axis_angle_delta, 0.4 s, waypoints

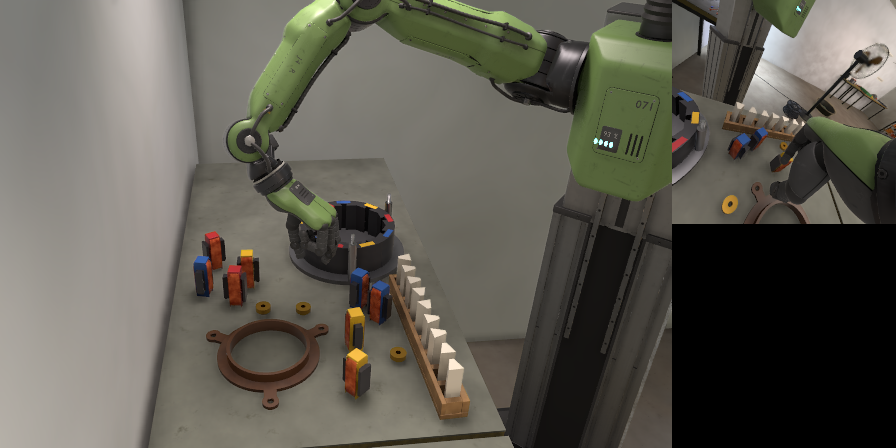R 449 -362 153, -2 -1 -100, -32 95 0, 17, tips 15 24 125, 15 69 125, 7 44 74, -10 40 66. Base. Camera 1131 195 725, -69 -52 -50, -61 79 2

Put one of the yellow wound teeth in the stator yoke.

position: -0.1 -0.2 0.0; rotation: 0.81 -0.53 -0.24 0.1; gripper: 1.7; thumb: 0.0 0.0 0.0; index: 0.0 0.0 0.0; middle: -0.1 0.0 0.0; ring: 0.0 0.0 0.0
base: 0.5 0.0 3.8
